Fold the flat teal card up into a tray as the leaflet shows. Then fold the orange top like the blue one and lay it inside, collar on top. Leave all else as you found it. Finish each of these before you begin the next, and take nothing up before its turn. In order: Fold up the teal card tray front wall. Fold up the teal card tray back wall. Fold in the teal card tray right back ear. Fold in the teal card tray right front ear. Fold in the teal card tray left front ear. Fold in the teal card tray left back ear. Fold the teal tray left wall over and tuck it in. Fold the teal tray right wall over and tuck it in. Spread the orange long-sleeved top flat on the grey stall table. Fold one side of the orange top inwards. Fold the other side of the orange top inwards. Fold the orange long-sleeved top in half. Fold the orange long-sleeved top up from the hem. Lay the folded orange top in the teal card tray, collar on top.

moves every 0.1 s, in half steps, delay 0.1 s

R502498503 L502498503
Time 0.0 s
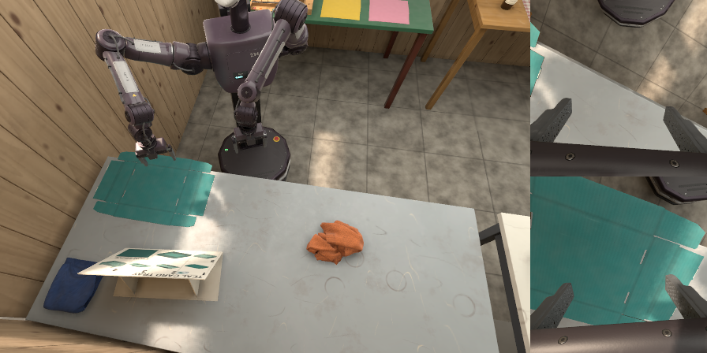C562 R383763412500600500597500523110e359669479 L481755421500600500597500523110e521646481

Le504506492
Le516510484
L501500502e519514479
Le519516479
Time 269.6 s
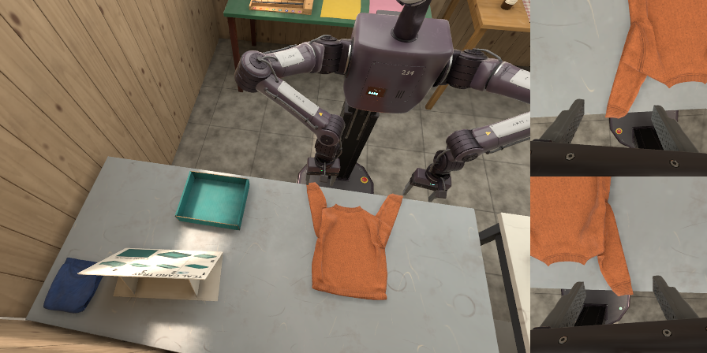C562 R548749376500599488400501506080e489648416 L637749361494599489405498532080e707650380

R506554547490492500500e483554510 L509554547492510503500e525556511
R506556543490492500500e482558513 L510556542492510503500e523556515
R505558538491492501500e483564514 L509558537492510503500e520556515
R506558533491492501500e488562518 L507558534492512503500e521556519
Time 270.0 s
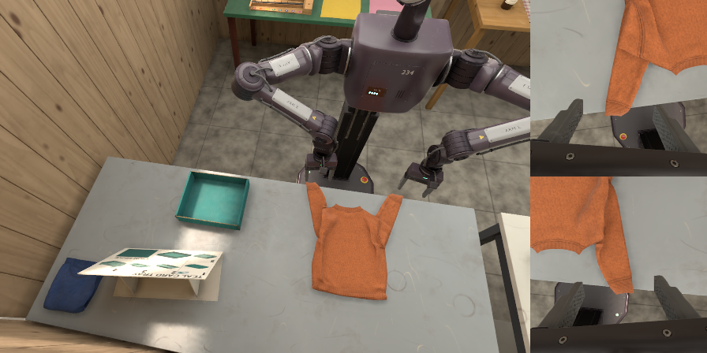C562 R549762386501598481400501500083e485660419 L639762371491598484408498539083e713662382

R504558529492492499503e487556526 L505558528491512504503e523546525
R502558523492492499500e488554531 L503556522491510504500e519540526
R503558518490492500500e489554533 L503556518492510503500e519542526
R503556510490492500500e494542526 L502556513492510503500e516540526
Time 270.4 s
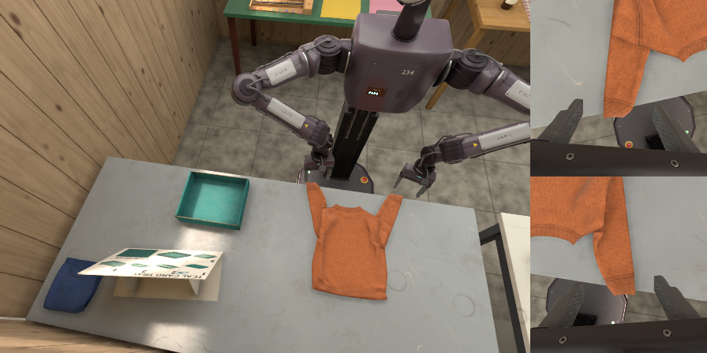C562 R550775392502597475400501493083e482673424 L640775377487597478412499547083e717673387

R502554506493494500500e496536522 L501556509492508503500e513538522
R501554504494496499500e498534518 L501554502495506503500
R500554503e506532505 L500554500497504502500
R500554500497498500500e509532499 L497554500
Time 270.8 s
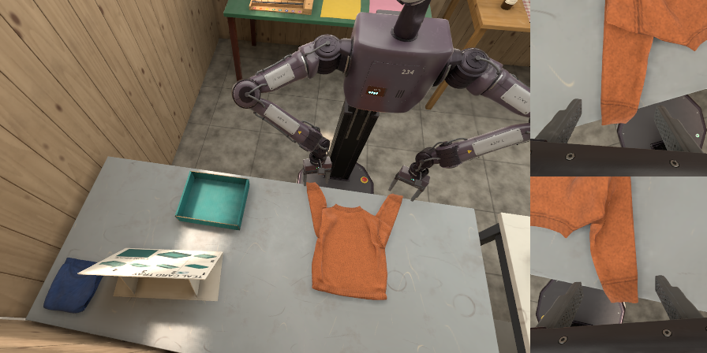C562 R550788394503595470401500489086e482682429 L641788379484595475415500552086e719681391

R502554499e510536500 L498554501e489534498
R503556498e512536496 L497554500e488536501
R502550499 L498550501e483530493
R502530499 L499530498
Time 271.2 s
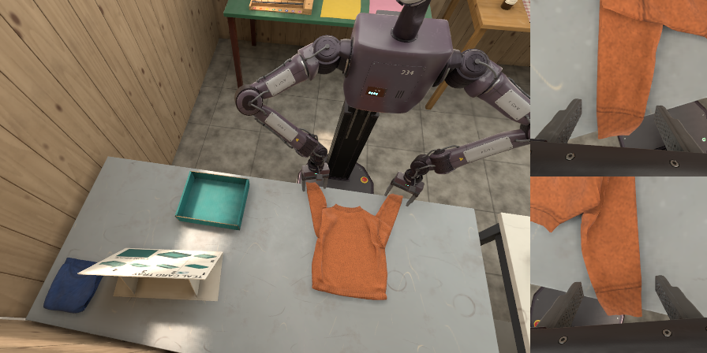C562 R551801393503595469401499488086e484690428 L640800378484595474415500553086e716689390

L500510500
hold
hold
R501500502500500500479 L501500502500500500479
hold
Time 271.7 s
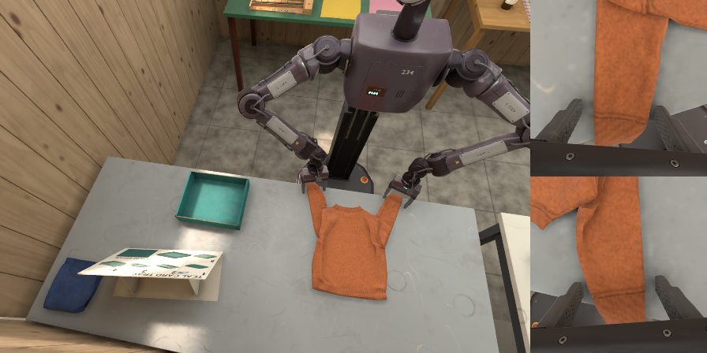C562 R551804393504595469401500488086e485692427 L640804378484595474415500553086e714691389

hold
hold
hold
hold
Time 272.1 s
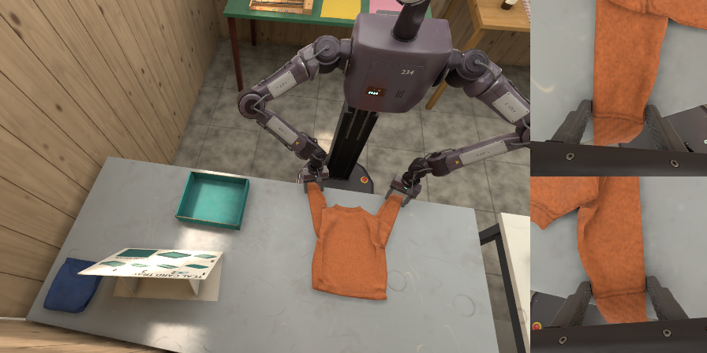C562 R551804393504595469401500488065e485692427 L640804378484595474415500553065e714691389

R498500501500500500490 L501500502500500500480
R498500501500500500490
R498500501500500500490
hold
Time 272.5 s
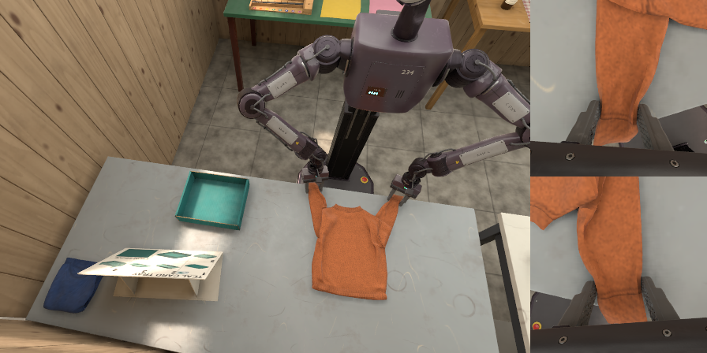C562 R551805393504595469401500488048e485692427 L640804378484595474415500553045e714691389

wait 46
R501500502500500500490 L500500500500500500490
R501500502500500500490 L500500500500500500490
R501500502500500500490 L500500500498500501490
hold
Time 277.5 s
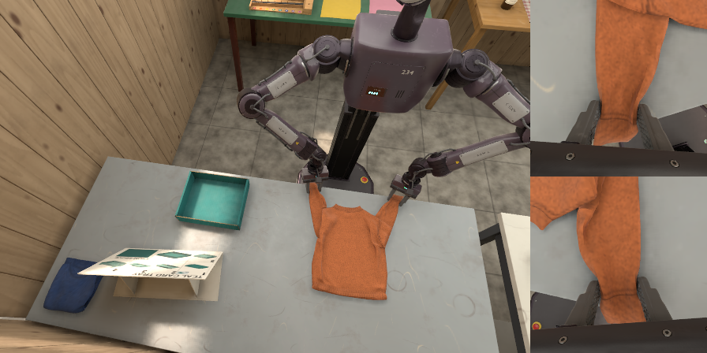C562 R551805393504595469401500488045e485692427 L640804378484595474415500553045e714691389

L501500502500500500500
R500500503500500500490 L500500503500500500490
hold
hold
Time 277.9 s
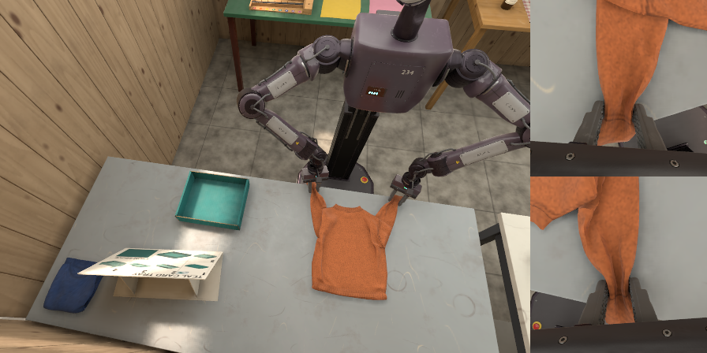C562 R551805393504595469401500488025e485692427 L640804378483595474415500553035e715691389

R500500500
hold
L501500502500500500497
hold
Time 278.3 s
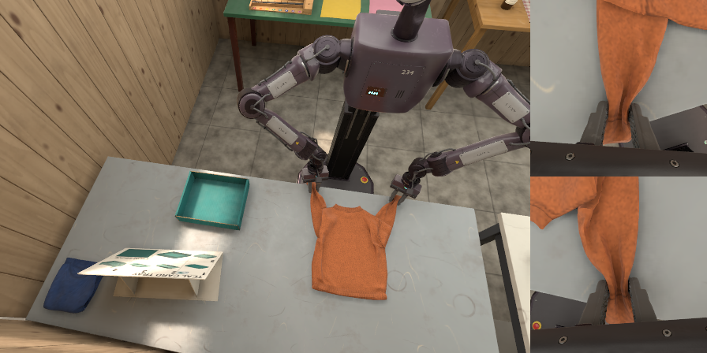C562 R551805393504595470401500488025e485692427 L640804378483595474415500553023e714691389

R500500500500500500490 L501500502500500500490
R500500500498500501490 L501500502500500500490
R500500500498500501490 L500500500500500500496
hold
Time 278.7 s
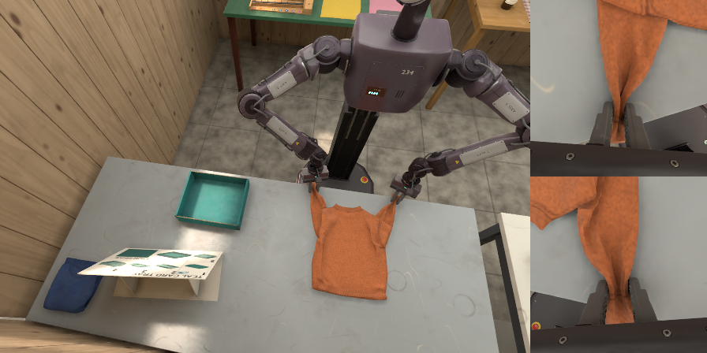C562 R551804393503595469401499488025e485692427 L640804378484595474415500553009e714691389

hold
R500500503500500500494
hold
hold
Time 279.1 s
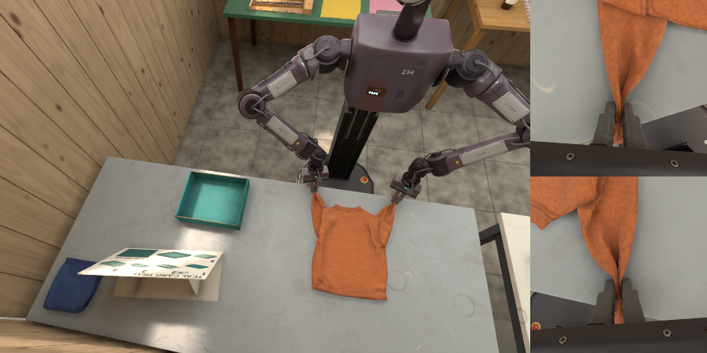C562 R551804393503595469401499488009e485692427 L640804378484595474415500553009e714691389

R501500502500500500495 L501500502500500500495
hold
hold
hold
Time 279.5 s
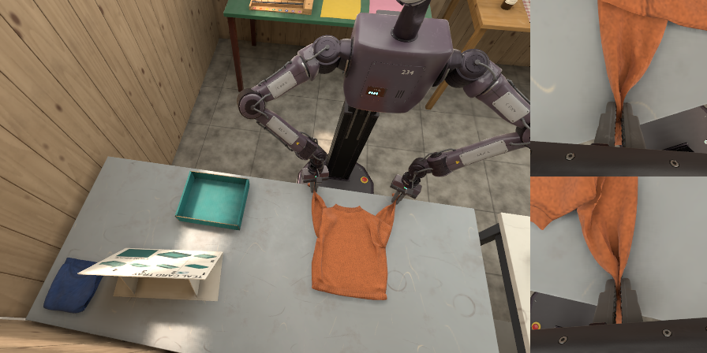C562 R551804393503595469401499488006e485692427 L640804378484595474415500553006e715691389

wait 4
R500498503 L500498503
hold
Re497506502 Le504506502
R500498500e493510505 L500498500e508510504
Re491514509 Le511512505
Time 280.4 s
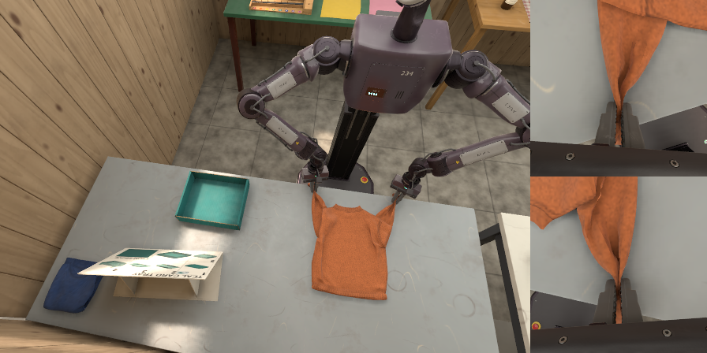C562 R551804393503595469401500488006e485692428 L640804378484595474415500553006e715691390

Re491516509 Le511516505
Re490518507 Le512518506
Re491518509 Le512520506
Re493520507 Le509518506
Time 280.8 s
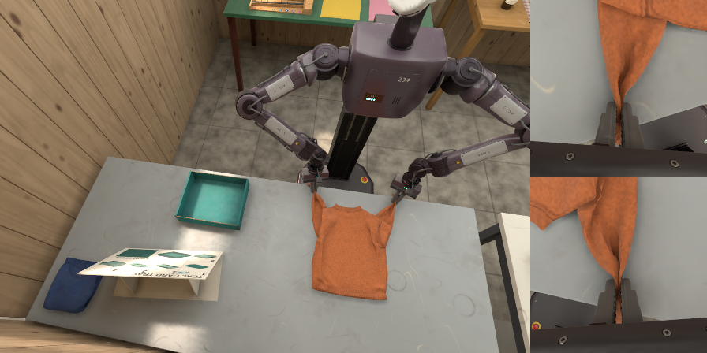C562 R551804393504595469401500488006e483696430 L640804378483595474415500553006e717694391

Re492518506 Le508518504
Re493520505 Le509520506
Re493522505 Le509522506
Re493522505 Le508522504
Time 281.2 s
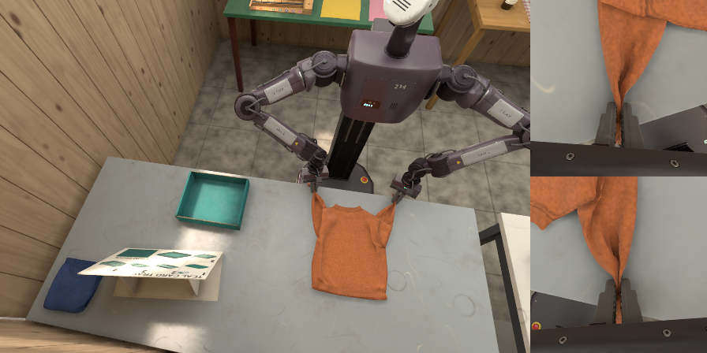C562 R551804393504595469401500488006e481700432 L640804378483595474415500553006e720699393

R500500503e495522503 Le506522505
Re497520502 Le505522504
R500502503e497520500 L501502502e504520502
Re497518500 Le503518500
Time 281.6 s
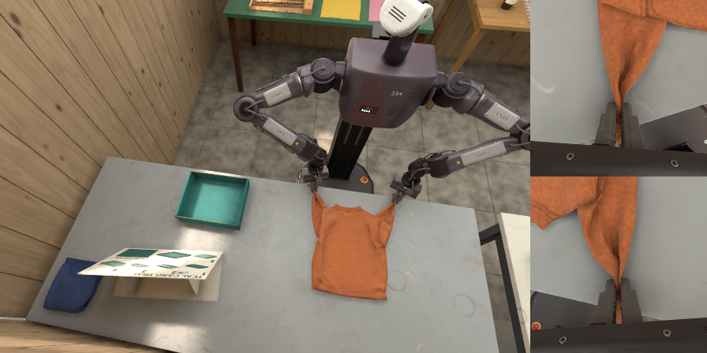C562 R551804393503595469401500488006e480705433 L640804378483595474415500553006e722703395

Re499512498 Le502512499
R501500502
hold
hold
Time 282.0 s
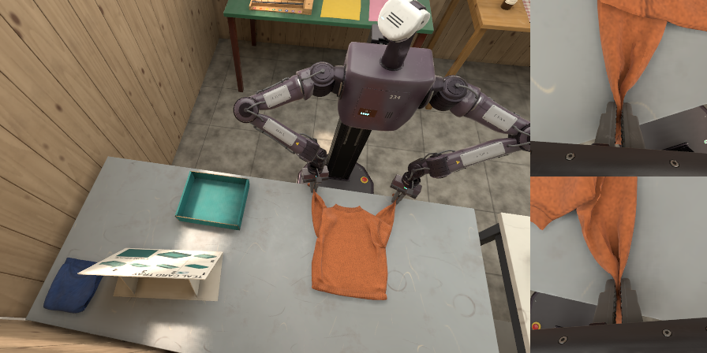C562 R551804393503595469401500488006e479707433 L640804378483595474415500553006e722706395

hold
hold
R481494501497492500500 L518492494497506502500
R462486498495484496500 L534484486495514503500
R456480497492482496500 L537480483495518506500
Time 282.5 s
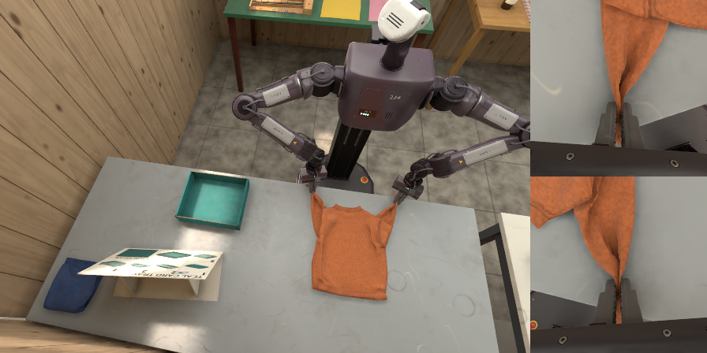C562 R548804393505595468401500484006e478706436 L643803376482595473417500556006e724705398

R456480497492480499500 L536480482493518505500
R455482492492480499500 L537482476493518505500
R456482490493480497500 L538482473493518505500
R455480488493478497500 L538480473495518506500
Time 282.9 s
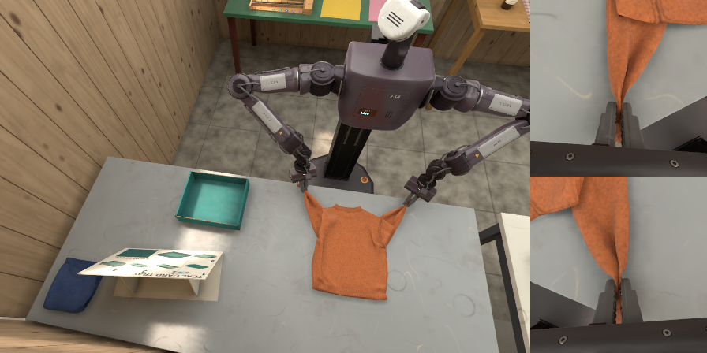C562 R538799391512593464405500469006e475701455 L651799372475593472426500567006e732699413

R452476488492478496500 L536478472495518506500
R451474486492478496500 L537474469495520506500
R453474482492478496500 L536474467495522506500
R452476478492476496500 L536476465495522506500
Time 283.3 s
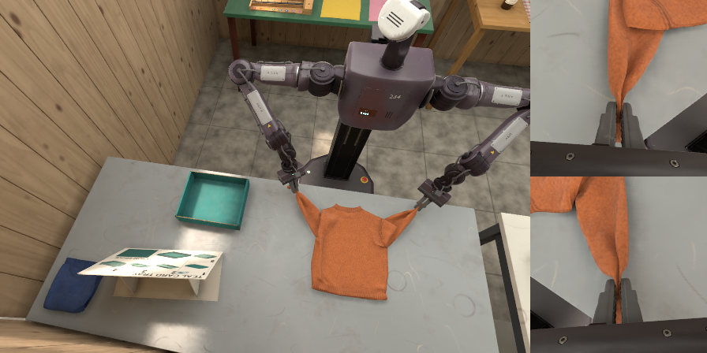C562 R527794388521590462412501453006e476697469 L659794365466590473437500577006e735696424

R453480475492476496500 L535480460495522506500
R453488472492476496500 L534488459496522508500
R454496469494474495500 L532494455496522508500
R456498465494474495500 L530498452496524508500
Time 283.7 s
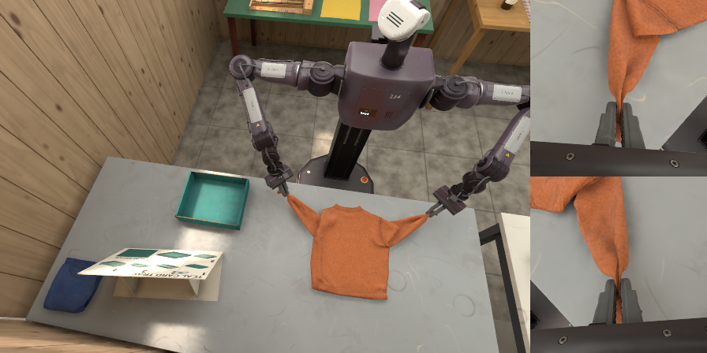C562 R517791382531587461422501438006e476696473 L667790356457587476451500587006e735695427

R456498462493476493500 L527498449496524508500
R459500463493476493500 L523498447496524508500
R462498461494476495500 L522498448497524510500
R464498457494476495500 L519498447497524510500
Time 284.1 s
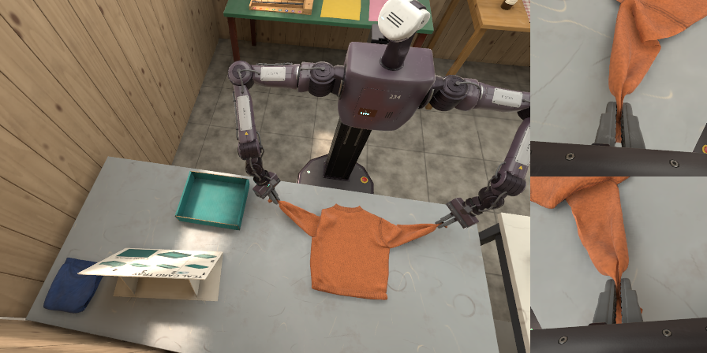C562 R507791373543583464435501424006e475697466 L673790344447583483468500595006e734696420

R469498456495476493500 L516498447499522508500
R472498456495476493500 L512498447499522508500
R473498455495476493500e503504422 L507498448497522507500
R479500456495476493500e510502417 L504500450497522507500e464504428
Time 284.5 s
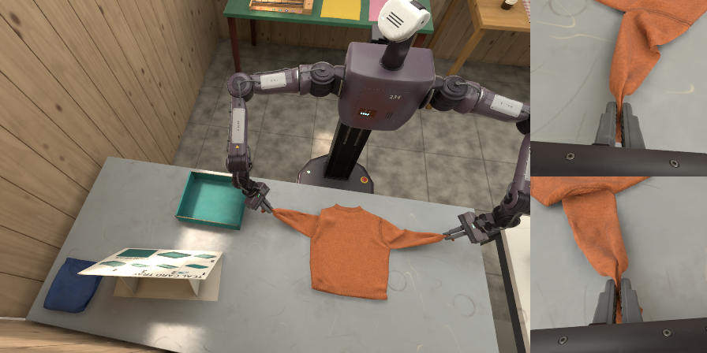C562 R500790362553579470450501413006e475699453 L676790331439579491485499599006e730699407

R482498457495478493500 L501500453499520508500
R486500459497480492500 L499498454500520507500
R487500458498480494500 L497500458500518507500
R489498456498480494500 L494498457500518507500
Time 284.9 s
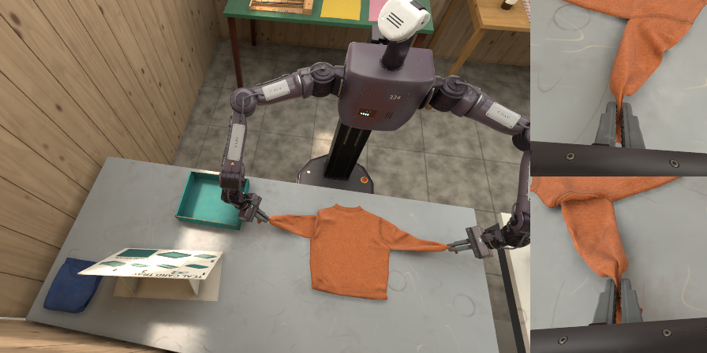C562 R496791352562575478466501406006e478699435 L676790320434575501501499600006e721700392

R492498457498482494500 L494498457500518507500
R493498459498482494500 L492498457499518506500e417508429
R493498463497482495500e557520418 L492498461499516506500e421512443
R498496477498488497500e539514451 L497496478500510503500
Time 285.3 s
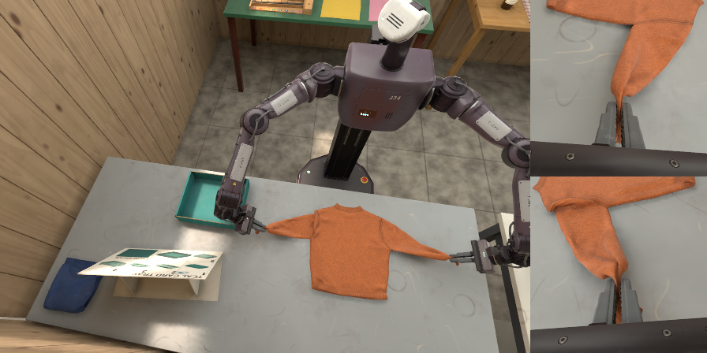C562 R494791342569571486480501402006e488702415 L675790310431571510514499599006e706701376

Re518510480 L499496498
R502496506
hold
hold
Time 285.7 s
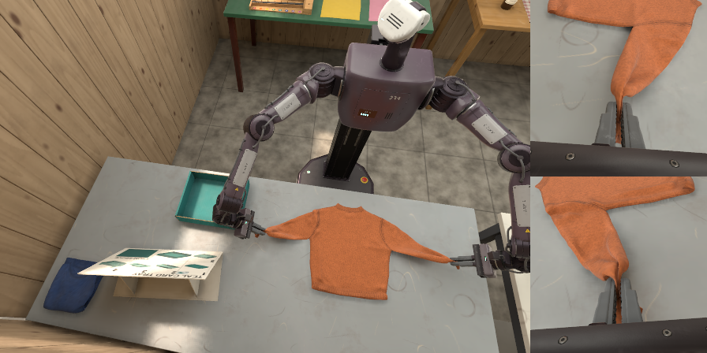C562 R493790340570571488483501401006e492703410 L674790308431571512517500599006e700702373

hold
hold
R502500503 L500500503
hold
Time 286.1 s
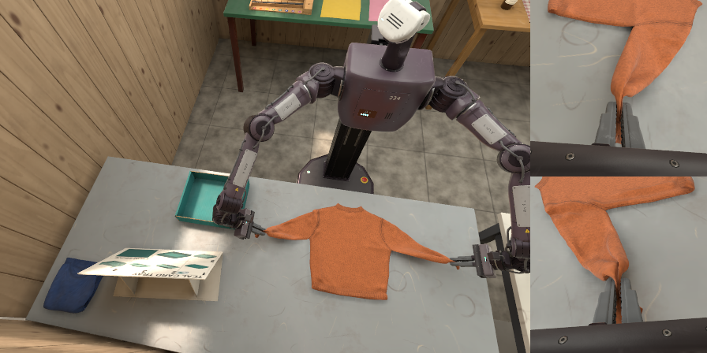C562 R493791340570571488483501401006e492703409 L674790308431571512517499599006e700702373

hold
hold
hold
R482490503498506497500 L515490497499494506500
R468484503497510492500e498512504 L526480491501488512500e505512504
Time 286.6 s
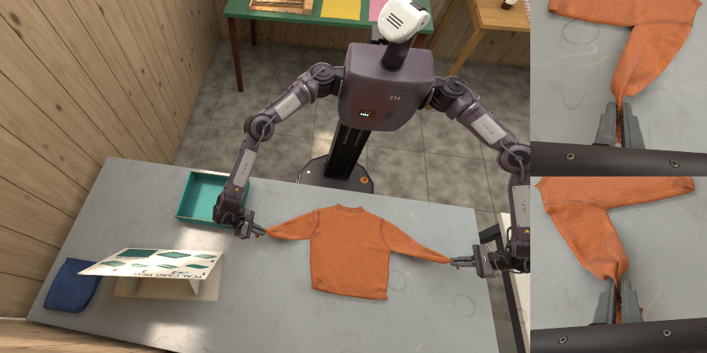C562 R493790340570570488482501402006e492703409 L675790308430570512516500599006e700703373

R477476502497508490500e496508505 L519474496501490512500e506506505
R494470502497506490500e498502504 L503466500501496509500e505496504
R506462501497504490500e495492506 L489458505501500509500e507486503
R516454501497502490500e493484507 L484452509500500510500e508484504
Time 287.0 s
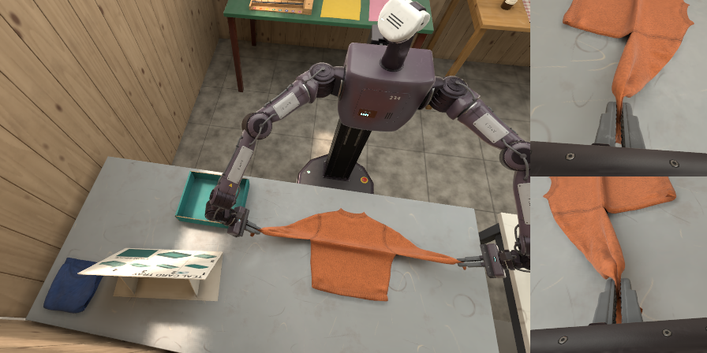C562 R489785340574565482476500403006e490703412 L677784306424565508510500599006e703702374

R521444502497500490500e493478507 L480446507501500512500e509482506
R526442501497498490500e491478509 L479446508503500510500e509480506
R527444500497498490500e493480510 L476448512503500510500e509482506
R527450500497500490500e494486509 L474452511501500512500e509488506
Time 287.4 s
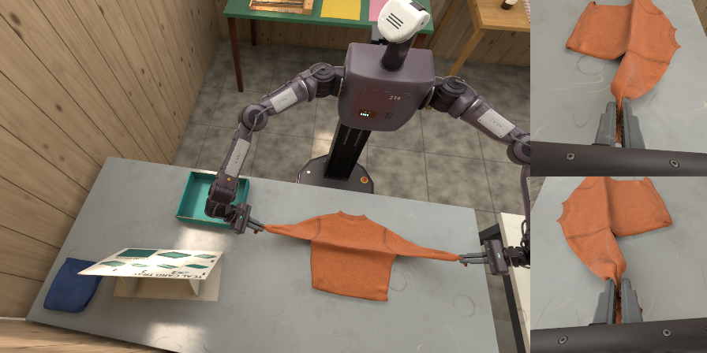C562 R494774339579558481476500403006e487698416 L673773307419558508510499600006e707697377

R528454502497500490500e494490509 L474456511500502510500
R531460502497500490500e494494512 L471460511500502510500
R533462501496500491500e493498510 L469462512501500509500
R533464501497500492500e494498509 L470466514501500509500
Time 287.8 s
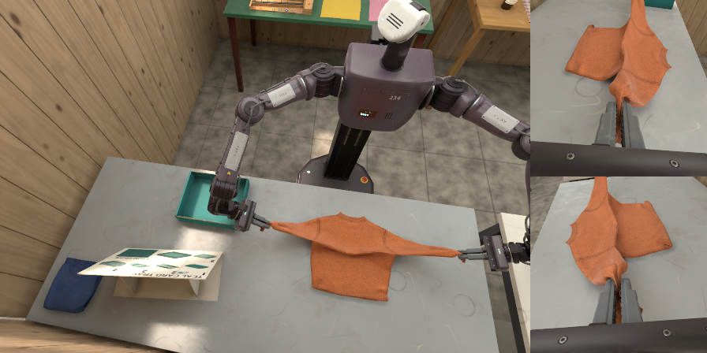C562 R500764339583552480476500403006e484694420 L667764309415552509510500599006e711694380

R534468500499498491500 L470468514501500509500
R533470501499498491500 L471472511500500507500
R521482502 L483484507
L493494505500502503500
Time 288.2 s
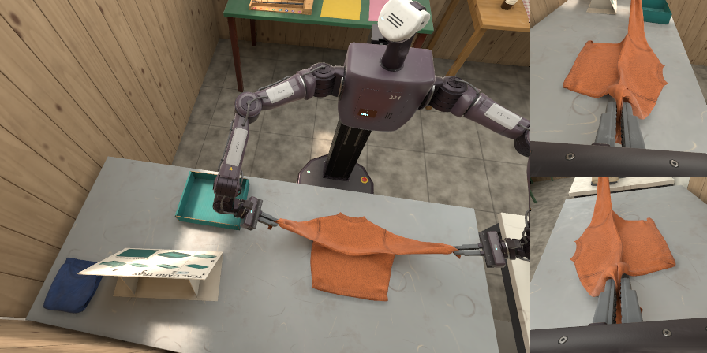C562 R507758338586547479476500403006e482693424 L660757311412547509510500599006e714694384

L500498503
hold
L501498504500500500500
L501498504
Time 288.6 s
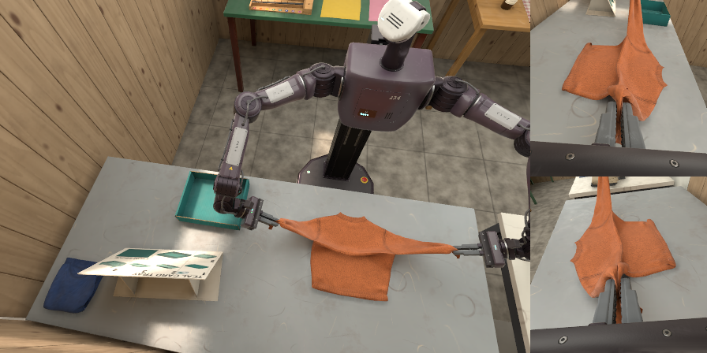C562 R507758338586547479476501403006e482694424 L660757311412547510511500599006e714694383

R501496504
R501496504
hold
hold
hold
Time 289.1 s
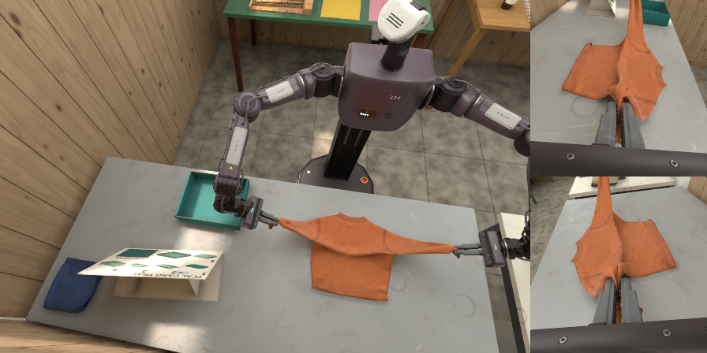C562 R507757339586547479476501403006e482693425 L660757311412547509510500599006e714694384

R489516505502502506500 L511516502498498494500
R479536508504504512500 L522534499499496488500
R475544510502506513500 L526542499500496486500
R475546510503506515500 L524544500500496486500
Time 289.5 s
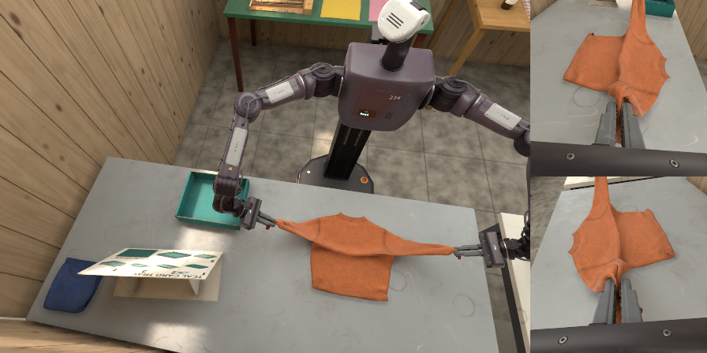C562 R504763339583552478474501403006e482694424 L663762311415552508508499600006e714694384

R475550510504504517500 L526548501498494484500
R477552509504504517500 L526550501498494484500
R476554512506504518500 L526552501497496482500
R475556513505504521500 L527554503498498480500
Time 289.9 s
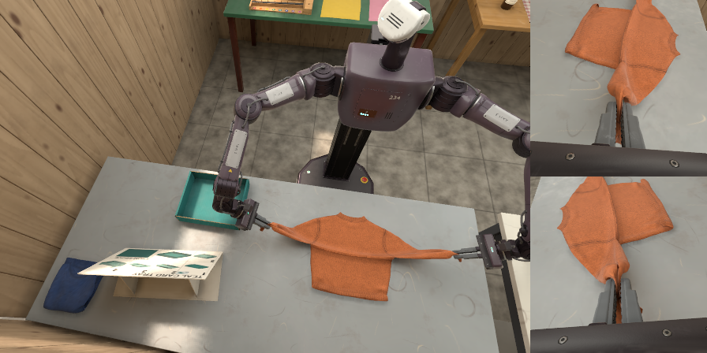C562 R498774341575562477471501404006e482695424 L669774311421562504504499600006e714696383

R475560513506502523500 L525556504499498478500
R478562513507500524500 L525556504498500477500
R482558513506500523500 L523556505498500477500
R485554513508500521500 L519554506498500477500
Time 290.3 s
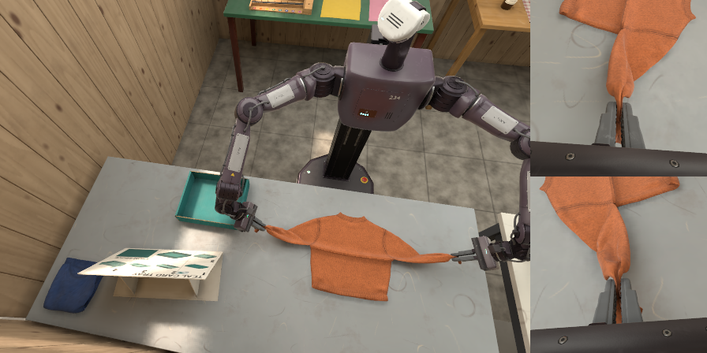C562 R493788343563575480470500405006e483697422 L674786311433574503504500600006e712697382

R489548513507500520500 L515550507499500478500
R494544509505500521500 L512548506499500478500
R496542508507500520500 L509548506498500477500
R497536507504500517525 L507542507498500480525
